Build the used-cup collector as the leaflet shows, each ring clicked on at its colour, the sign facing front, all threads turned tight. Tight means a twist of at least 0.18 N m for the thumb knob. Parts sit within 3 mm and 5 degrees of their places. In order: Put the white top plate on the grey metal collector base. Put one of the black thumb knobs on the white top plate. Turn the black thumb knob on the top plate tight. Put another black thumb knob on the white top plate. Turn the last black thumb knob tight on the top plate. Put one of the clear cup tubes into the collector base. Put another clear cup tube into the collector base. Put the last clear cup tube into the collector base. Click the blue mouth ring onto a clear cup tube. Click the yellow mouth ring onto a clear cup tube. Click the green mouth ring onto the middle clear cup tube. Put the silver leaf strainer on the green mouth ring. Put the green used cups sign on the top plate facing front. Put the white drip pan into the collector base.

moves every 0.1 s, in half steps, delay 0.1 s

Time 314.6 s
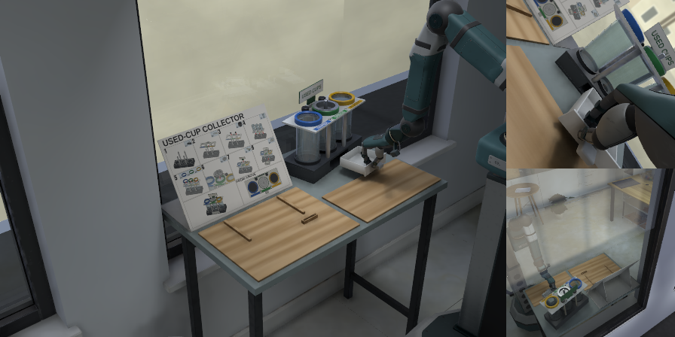C530 R591756691501598521420488558001t516539624i520555625m507554625e626620655

R486520502500498500500
R487518506
R493512505
hold
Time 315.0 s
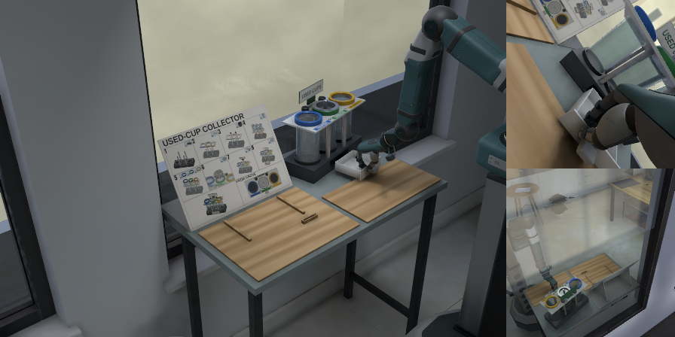C530 R588759692501598520419489558001t516539624i520555625m507554625e624624656

hold
hold
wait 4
R498500502
R497500505
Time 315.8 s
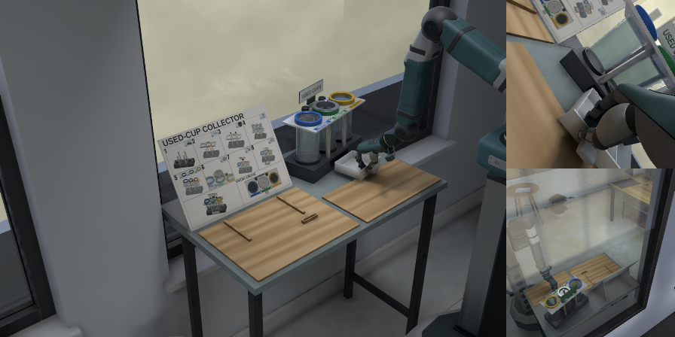C530 R588759692500598520419488558001t516539624i520555625m507554625e624624656

R493500507502498500500
R491500507
R491500507
R493500507
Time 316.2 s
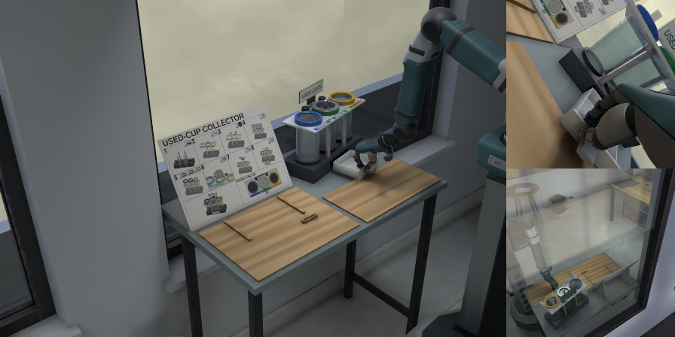C530 R586760693501598521419488557001t516539624i520555625m507554625e624625656

R493500507
R491500507
R491500507
R493500507
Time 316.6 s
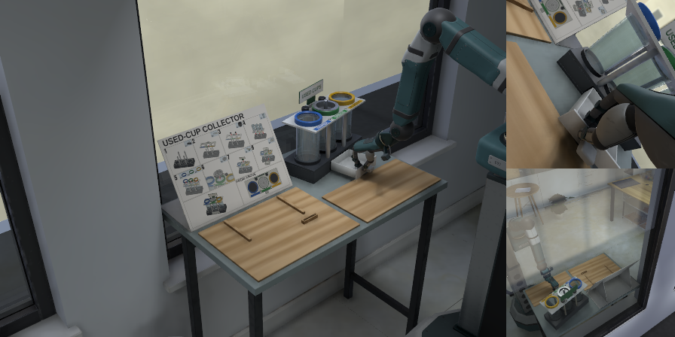C530 R585760694500598521419488557001t516539624i520555625m507554625e624625656

R493498507
R491498507
R491498507
R491500507
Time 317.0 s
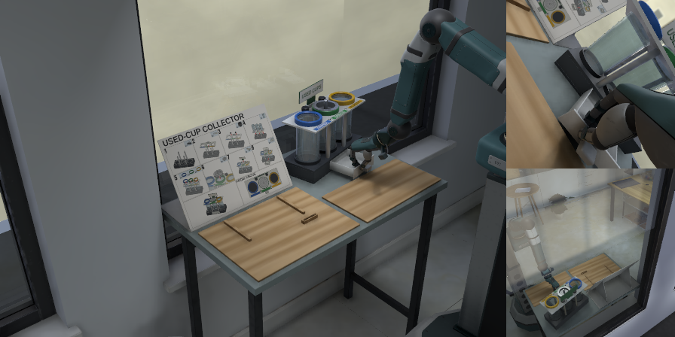C530 R583760696500598521419488557001t516539624i520555625m507554625e623626656

R493500507
R493500507
R491500507
R491500505
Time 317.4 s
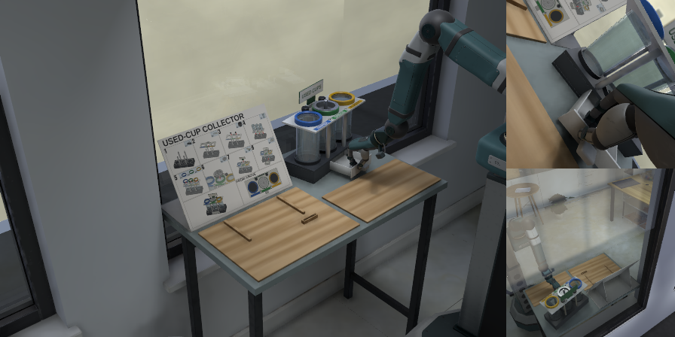C530 R581760698500598521419488557001t516539624i520555625m507554625e623627656

R493498505
R493498507
R491500507
R491500507500498500500
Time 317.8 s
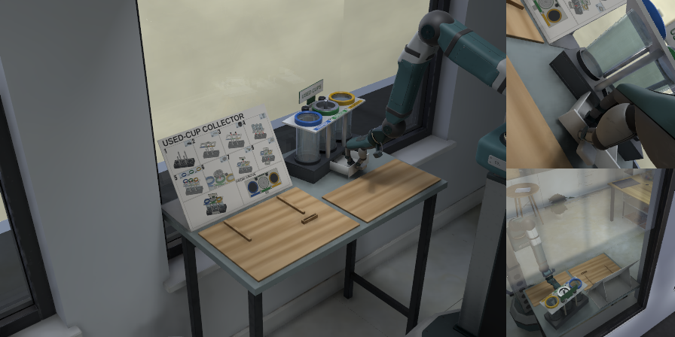C530 R579760699500598521418488557001t516539624i520555625m507554625e623627656

R491498507
R493498507
R493500507500500500500
R491500507
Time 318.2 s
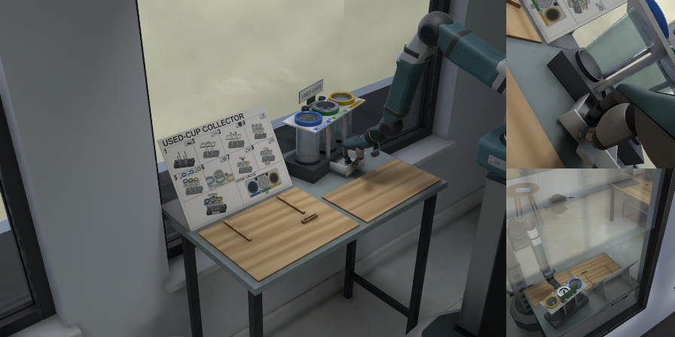C530 R577760701500598521418488556001t516539624i520555625m507554625e623628656

R491500507
R493498507
R493498507
R491500507
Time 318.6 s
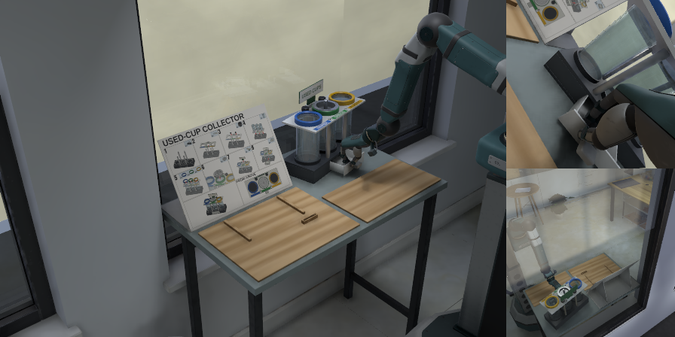C530 R575760703501598521418488556001t516539624i520555625m507554625e622628657

R491500507
R493500507
R493500505
R493500507
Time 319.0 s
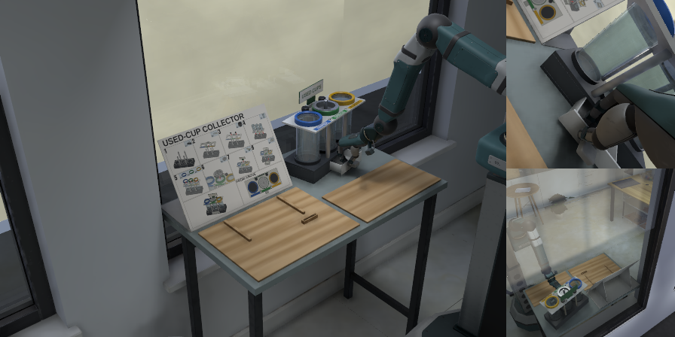C530 R574760704500598521418488556001t516539624i520555625m507554625e622629657

R491498507
R493498507
R495498505
hold
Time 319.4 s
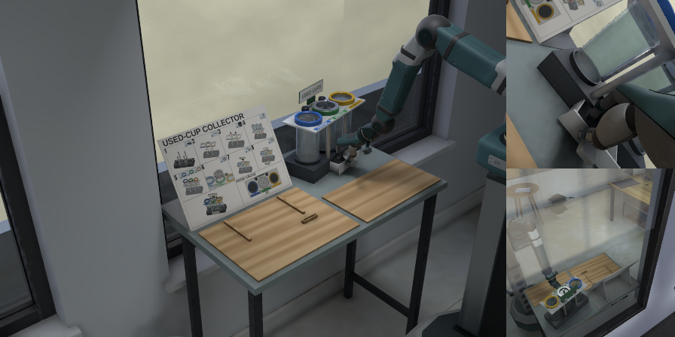C530 R572760706500598521418488556001t516539624i520555625m507554625e622630657

hold
R500500500
hold
Rt502519493i500488495m498492496
Rt499500500i500499500m500499500
Rt500498500i500502500m501502500
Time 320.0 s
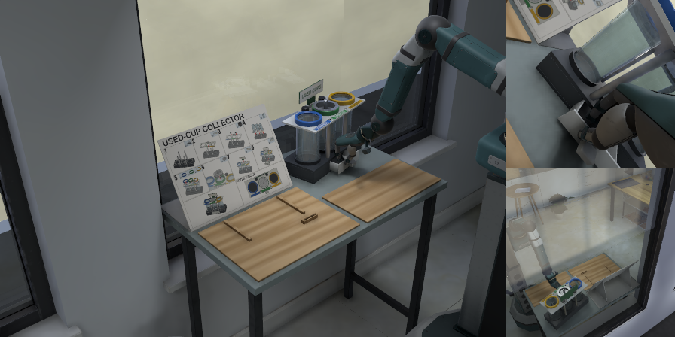C530 R572760706500598521418488556002t516538624i521555625m506555626e621630657

Rt500497500i499504500m501504500
Rt500494499i500507499m500508499
Rt499494499i500508499m499507499
Rt499496500i500504500m499504500
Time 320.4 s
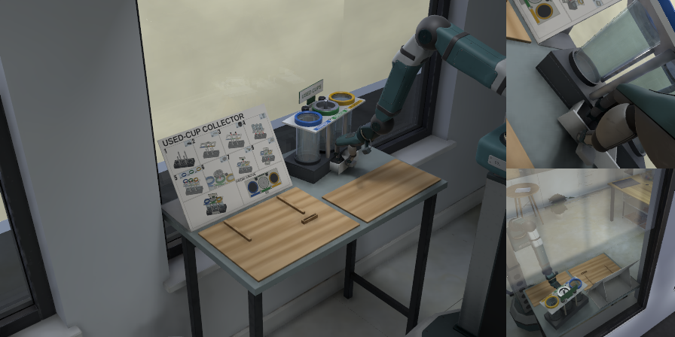C530 R572760706500598521418488556013t516533624i521561625m507561625e621630657

Rt500499500m498501500
R500492500i500499501
R500476502t500501500
R504468501500502502500m499500500
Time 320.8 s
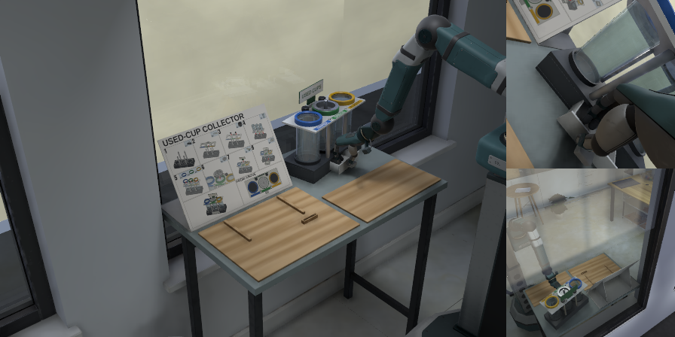C530 R572760706500598521418488556018t515530624i521564625m505563625e622630657

R514474496499506506500
R523484490500510510500
R530494487498514512500
R532502485498514514500
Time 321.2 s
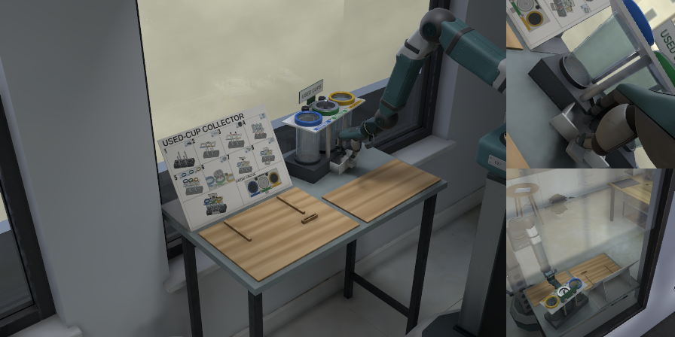C530 R574754705497598521421485559017t515531624i521563626m504563625e624625656

R532504485498514514500
R534506485498514514500
R534508487498514514500
R531518491498512512500
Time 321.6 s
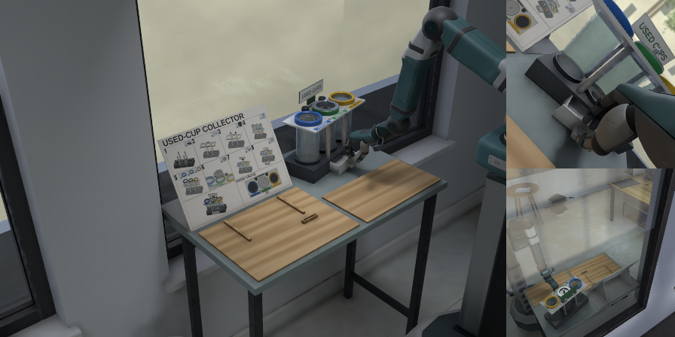C530 R581754702488597520430477568017t515531624i521563626m504563625e625624657

R526532498499508508500
R513536506501506504500
R498526514
R487514518
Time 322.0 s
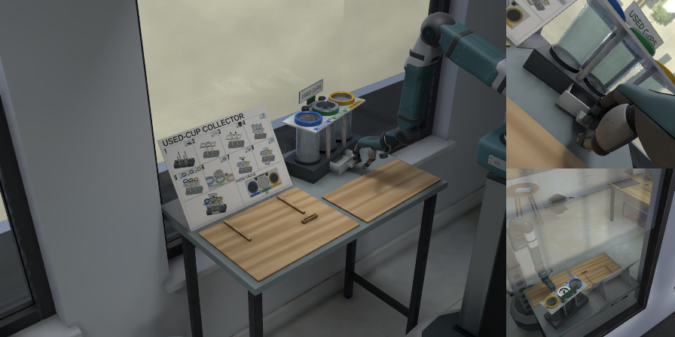C530 R586760701483596521437473573017t515531624i521563626m504563625e625630660

R479506519500498498500
R473502522i501502500
R473502522
R478500517
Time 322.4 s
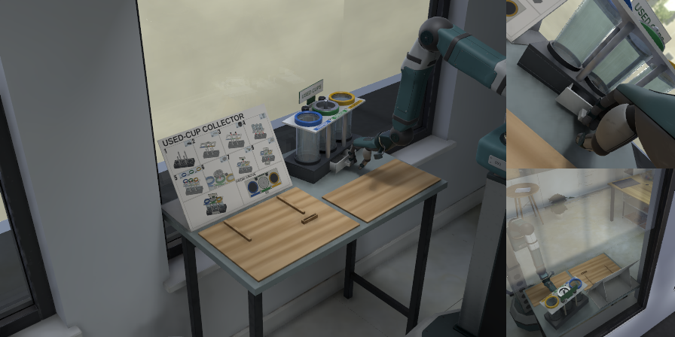C530 R582762705483596520436474572016t515531624i521561625m504563625e624633661

R484498513
R487498510
R489500508500500500500
R491500505
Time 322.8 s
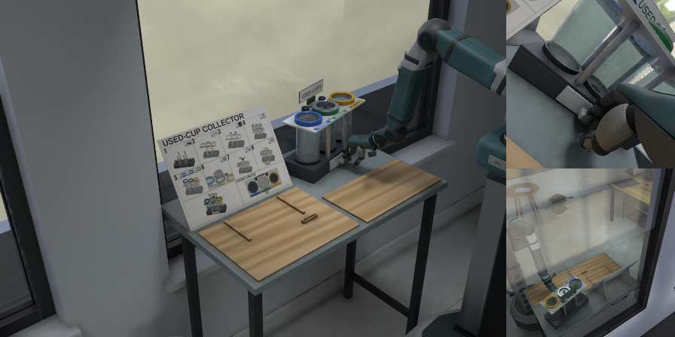C530 R578762709483597520436474572017t515531624i521562625m504563625e624634661

Ri500502501
Ri500504502
Ri500505502m500502501
Rm500503501
R505498495t500488500i500520501m501515501
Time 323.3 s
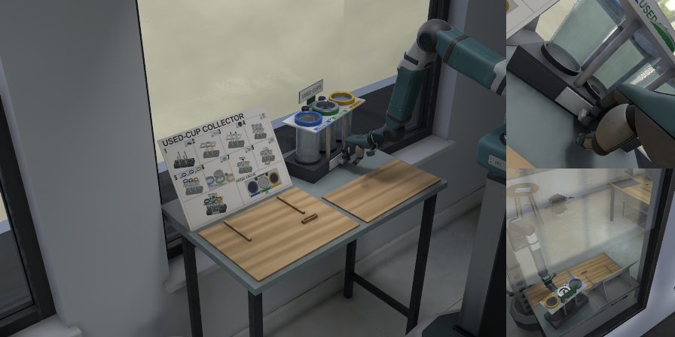C530 R577762709483597520436474572014t515531624i521559625m504561625e624634661

R518496485t500476500i499530500m501531500
R531490477t500466500i499549496m501541498
R542488469500502500500t500471499i499551490m501540495
R547486464t500481499i500529494m500520499
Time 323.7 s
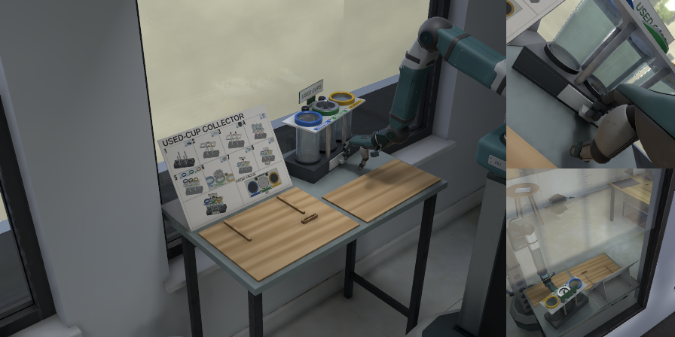C530 R581761706483596520436474572065t515509625i520588626m505590625e625632661

R549480462498502500500t500489498i501501500m499504501
R545470465495502497500t500495499i501489506m499495503
R538456470493502493500
R527440480489502492500i500496502
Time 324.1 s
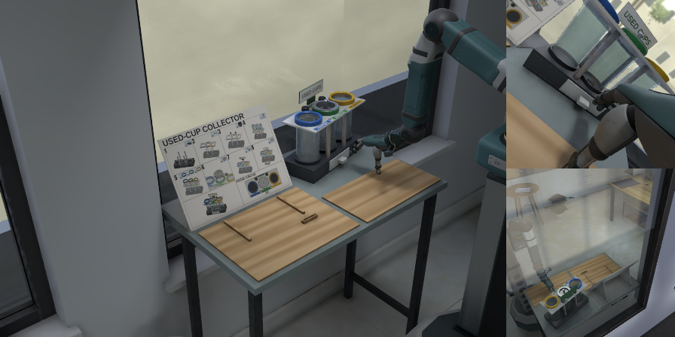C530 R591756698485597520437475574096t515488623i521609623m504608625e628625659

R517426489486502488500
R508418497484500486500
R500416500481500485500
R498426502484500486500
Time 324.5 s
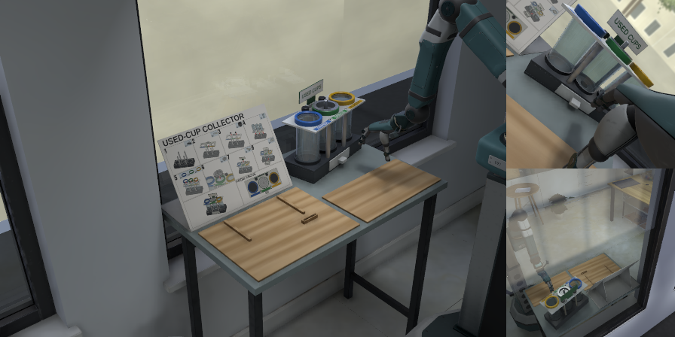C530 R595739695494599509437489577096t515488623i521605624m504606626e638604648

R498444502488500490500
R498466502493500493500
hold
R498496500
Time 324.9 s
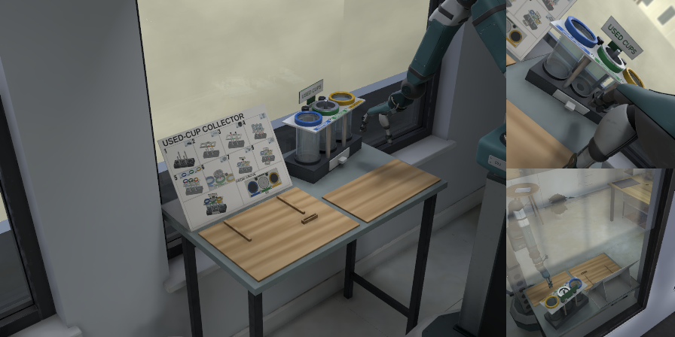C530 R595729694500600501436499577096t515488623i521605624m504606626e642598643

hold
hold
hold
hold
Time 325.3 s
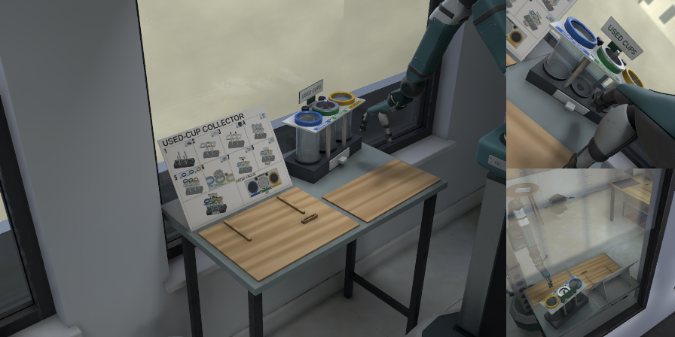C530 R595729695500600501436500577096t515488623i521605624m504606626e642598643

hold
hold
hold
hold
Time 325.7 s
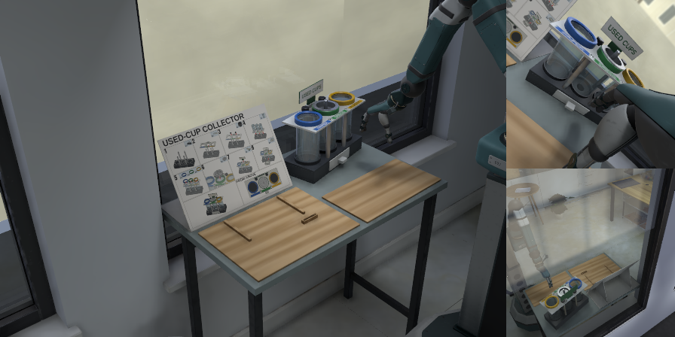C530 R595729695500600501436499577096t515488623i521605624m504606626e642598643

done
